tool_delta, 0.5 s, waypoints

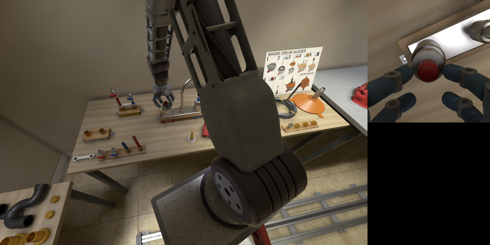R -109 576 554, 0 100 0, 98 0 -21, 33, tips 18 -25 146, 18 24 146, -18 23 147, -18 -24 146. Base. Head -28 54. Camera 721, 0 81 59, 100 0 0

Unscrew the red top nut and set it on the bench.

R500500500500500499487t500508500i500492500m500491500r500508500 B500500500 E500500
